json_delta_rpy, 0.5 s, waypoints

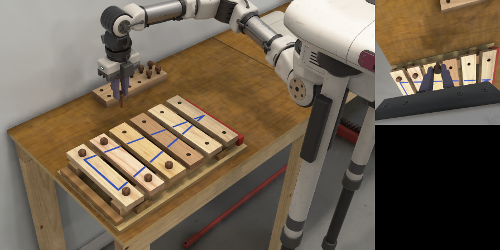R 656 310 164, 1 0 -100, 0 -100 0, 19. Base. Camera -292 1008 994, 54 -56 -63, -69 -72 4

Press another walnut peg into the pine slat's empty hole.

{"arm": {"position": {"x": -53.1, "y": 31.3, "z": -15.0}, "rotation": {"roll": 0.0, "pitch": 0.0, "yaw": 0.1}, "grip": 0.00}, "base": {"forward": -0.1, "left": 0.1, "turn_left": 0.0}}
